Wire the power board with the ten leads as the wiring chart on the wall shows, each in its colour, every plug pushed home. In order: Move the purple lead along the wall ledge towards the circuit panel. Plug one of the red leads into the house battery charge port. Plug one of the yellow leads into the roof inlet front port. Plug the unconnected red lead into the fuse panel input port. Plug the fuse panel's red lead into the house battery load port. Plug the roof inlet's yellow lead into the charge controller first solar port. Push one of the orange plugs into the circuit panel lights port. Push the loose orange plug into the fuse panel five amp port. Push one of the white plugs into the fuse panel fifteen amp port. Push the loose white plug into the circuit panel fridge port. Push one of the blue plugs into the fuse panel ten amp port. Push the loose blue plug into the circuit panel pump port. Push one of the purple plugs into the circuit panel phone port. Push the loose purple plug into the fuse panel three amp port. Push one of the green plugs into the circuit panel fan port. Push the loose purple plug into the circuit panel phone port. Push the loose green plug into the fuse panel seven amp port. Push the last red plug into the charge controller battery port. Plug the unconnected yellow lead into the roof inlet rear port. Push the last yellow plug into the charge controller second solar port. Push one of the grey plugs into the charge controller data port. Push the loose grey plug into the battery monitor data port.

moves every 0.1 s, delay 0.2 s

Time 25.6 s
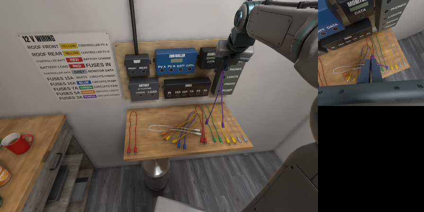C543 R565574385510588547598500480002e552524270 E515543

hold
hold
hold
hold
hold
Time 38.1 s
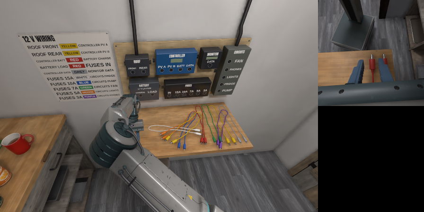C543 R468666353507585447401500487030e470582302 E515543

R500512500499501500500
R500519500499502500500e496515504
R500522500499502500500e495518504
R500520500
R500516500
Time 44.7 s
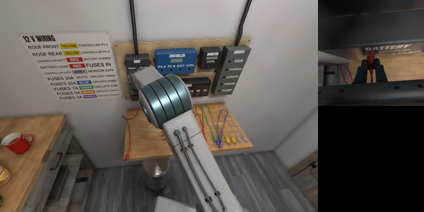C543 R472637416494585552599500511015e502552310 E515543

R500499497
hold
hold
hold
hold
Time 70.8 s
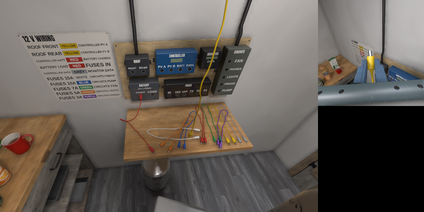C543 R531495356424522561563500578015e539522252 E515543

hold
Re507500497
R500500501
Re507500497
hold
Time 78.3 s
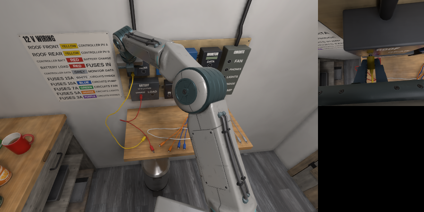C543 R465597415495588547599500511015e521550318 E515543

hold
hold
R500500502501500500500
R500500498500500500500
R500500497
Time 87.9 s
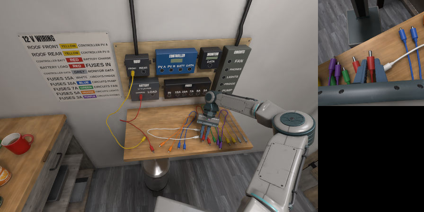C543 R561672368484585450405500530015e605593323 E515543

R484487511500526500500
R480484514500532500500
R478483515500536500500e507487487
R478483516501538500500e507485486
R478483516501537500500
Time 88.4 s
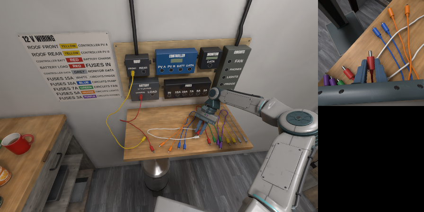C543 R553666374464585462427500569015e606589320 E515543

R479483516500536500500
R480484516500535500500
R480484516500535500500
R479484516500536500500
R479483517500537500500
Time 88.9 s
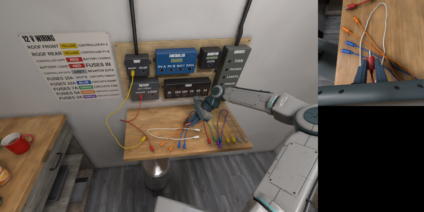C543 R541657382449586493486500599015e607577313 E515543

R479483517500537500500
R480484516500536500500
R481484515500534499500
R481484515499535499500
R481484515499536500500
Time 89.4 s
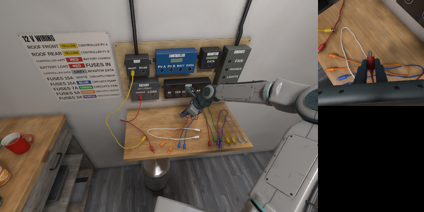C543 R530648391456586526552500586015e594557308 E515543

R481484515500536500500
R482484515500534499500e431476494
R483486516500531499500e439486497
R486489518500528500500e446494501
R489495521500521500500e459502507
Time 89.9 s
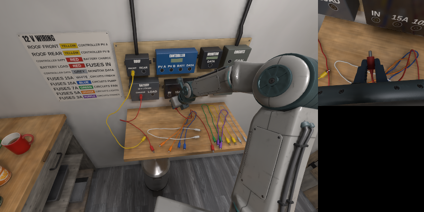C543 R521640399481586547593500538015e560539305 E515543

R492501523500513499500e474509514
R496505522499506499500
R498504519
R499502513
R499501507
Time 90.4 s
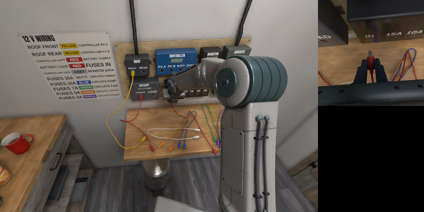C543 R516639410494587550599500511015e542540310 E515543

R499500503501500500500
hold
hold
hold
R502501501
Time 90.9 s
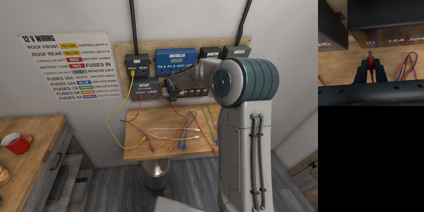C543 R515640413494586550599500511015e541542313 E515543

R502501503
R502501504
R501501503
R500501503
R500500504
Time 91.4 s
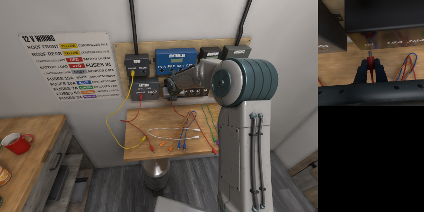C543 R516640415494586550599500511015e541543314 E515543

R499499505
R499499506
R499500508
R499500510
R499500511501500500500
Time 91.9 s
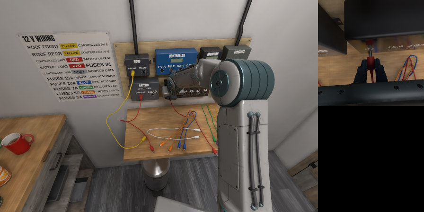C543 R516640417495586550599500511015e541544315 E515543

R499500510502500500500
R499500510503500501500
R499500510
hold
hold
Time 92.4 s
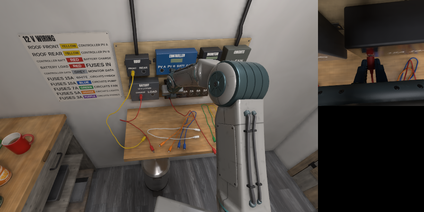C543 R515640421494586551599500511015e541547318 E515543

R500499502501500500500
R501499498499500500500
R501499497
hold
hold
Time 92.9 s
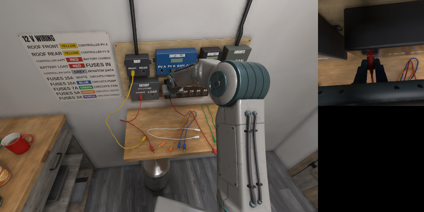C543 R515640420494587550599500511015e542546317 E515543

R500500499500500499513
hold
R500498498
R501494495
R502490487
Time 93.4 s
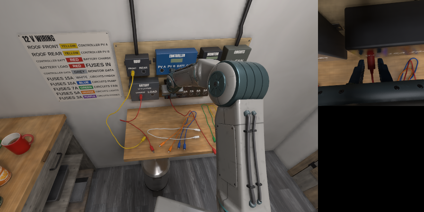C543 R515640420495586550599500511028e541546318 E515543

R503487480500501500500
R506488474500506500500
R511493471499512500503
R517502472499521500500
R522508475499529500500
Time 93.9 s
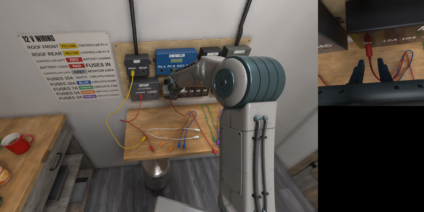C543 R517635410498586550600500505028e541540310 E515543

R524512477500533500500
R525513477500535500500
R525514477500535500500
R524514478499534500500
R524514478499534499500
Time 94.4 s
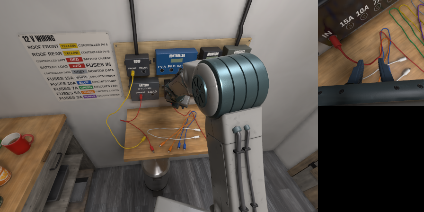C543 R529640397524587544587501451031e527537302 E515543

R525514477499535499500e487509508
R524514476500536500500
R525515476500536500500
R525514476500536500500
R524514476499535500500
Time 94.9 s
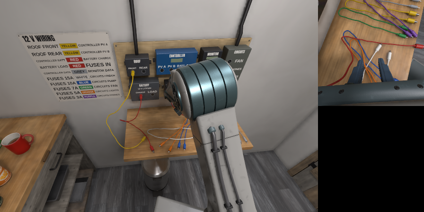C543 R542647385545587520540500408031e519540304 E515543

R523513477499534500500
R522513477500533500500
R522514477500534500500
R522514476500535500500
R523514476500535501500
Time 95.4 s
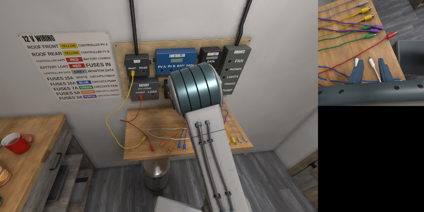C543 R555655372548587489477500403031e517546311 E515543

R523514476500535501500
R523514476500535500500
R522514477500535500500
R520512479500532500500
R518511482500528501500
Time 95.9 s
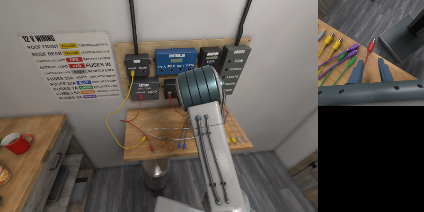C543 R567662359531587462422500437031e522552320 E515543

R513508486500521501500
R509505491500514500500
R504502495500507500500
hold
R500500500
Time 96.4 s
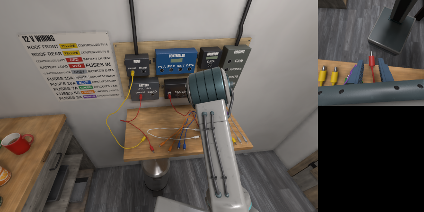C543 R574667352513587453403500474031e530556325 E515543

hold
R500501500500500500497
R500507499499500500500
R500514498
R500519497499500499500
R500520497499501499500e503512510
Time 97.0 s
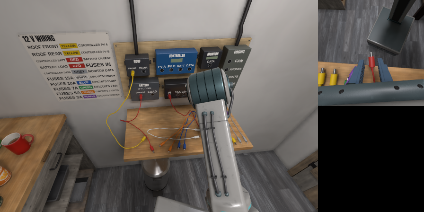C543 R574669351512587452403500474028e531557326 E515543

R500517499
R501513500
R500508500
R500503500500500500472
hold
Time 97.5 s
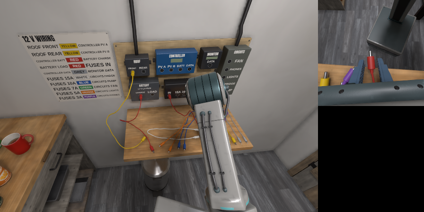C543 R574678350513586451403500475028e531562331 E515543

hold
R500500500
hold
R500496500
R499490500500499500500
R495484503500494500500
R489480506500488500500
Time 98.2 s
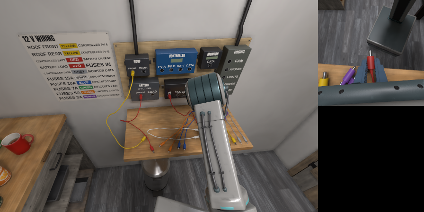C543 R574678350513586451403500475015e531563331 E515543

R480480512499479500500
R474481516499471500500
R470483519500466499500
R468484519500465499500
R468485519500466500500
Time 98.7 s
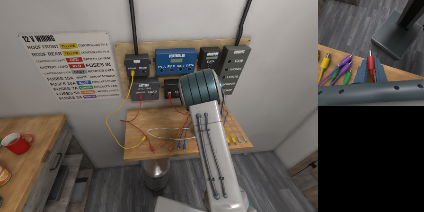C543 R566668355526586456415500448015e524556324 E515543

R470485519500467500500
R470485519500466500500
R467485520500465500500
R466485520500464499500
R467484521500464499500
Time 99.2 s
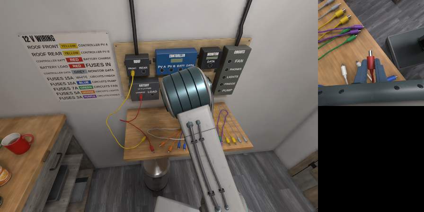C543 R550660366548586481463500407015e513549313 E515543

R466484521500465500500
R466484520500465500500
R466484520501464500500
R465484520501464500500
R465484520500465500500
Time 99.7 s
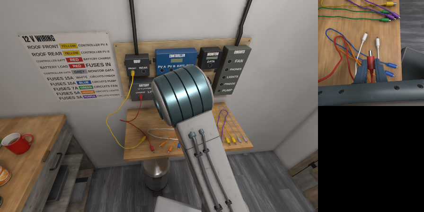C543 R532651377550585514528499404015e509543303 E515543

R465484520500465500500
R466484521501464500500
R466484520501464500500
R466484519501466501500
R467485518500467501500
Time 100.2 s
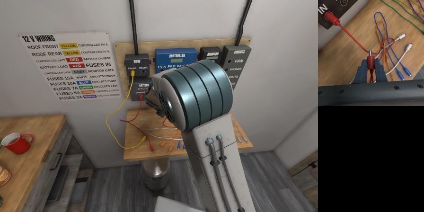C543 R513643388531585543582499443015e514538297 E515543

R469487519500469500500
R471489521501471500500
R478495524501478500500
R486500525500487501500
R492504523500494501500
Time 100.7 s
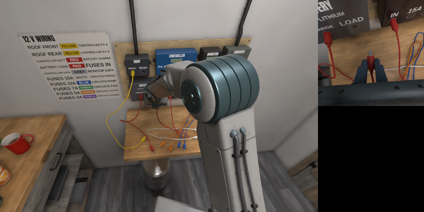C543 R495636398501585553600499499015e524537300 E515543

R496504520
R498502513
R500501508
hold
hold
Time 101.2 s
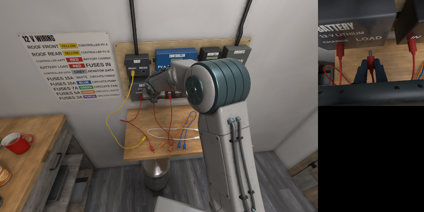C543 R491637409494585553599500511015e526542309 E515543

hold
hold
hold
R499499503
R499499506
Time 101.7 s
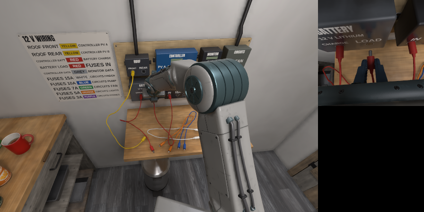C543 R491637410494585553599500511015e526542310 E515543

R499500507
R499500506
R499499505
R500499506
R500500508
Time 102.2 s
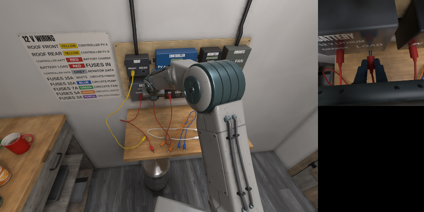C543 R490637413494585553599500511015e526544312 E515543

R499501510
R499499511501500500500
R499499511502499500500
R499499509
R499500510503500501500
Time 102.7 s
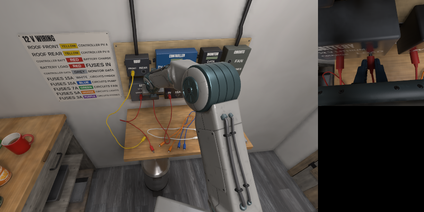C543 R490637417494585552599500511015e526546315 E515543

hold
hold
hold
R500499501500500500500
R500499498499500500500
R500499497
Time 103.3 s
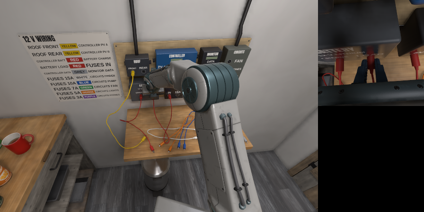C543 R490637418494584553599500511015e526547316 E515543

hold
hold
R500500499499500500513
R500500500
R501498499500500500500
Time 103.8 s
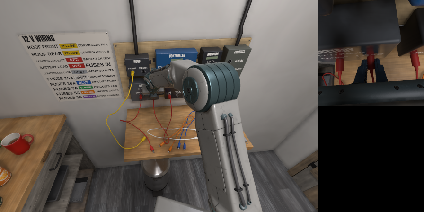C543 R490637417494585553599500511015e526547315 E515543

R501496495
R502490487
R502486479500500500503
R502489470500501500500
R501495464500503500500
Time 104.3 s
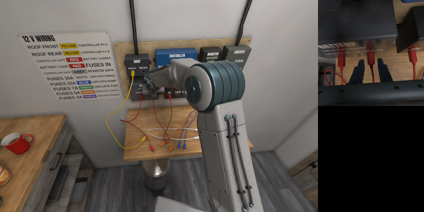C543 R490634413494585552599500511031e527545313 E515543

R499504460500505500500e494484473
R497512457500507500500
R494521457499510500500
R490528459499513500500
R488533467500515499500
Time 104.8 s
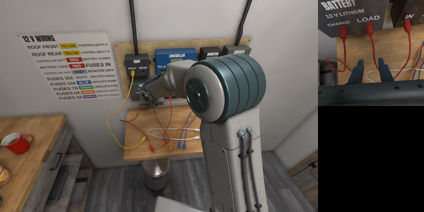C543 R490635393498585553600501503031e524536299 E515543

R487534475500516499500
R485535480500516500500
R485536481500516500500
R485536481500516500500
R486533482500516500500
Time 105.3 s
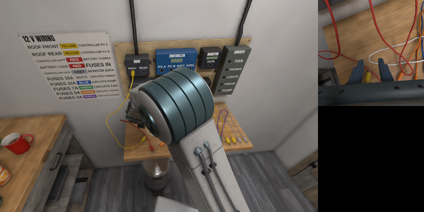C543 R483653378513585552597500475031e505540292 E515543

R490524487500511500500
R494514491500507500500
R498506496
hold
hold
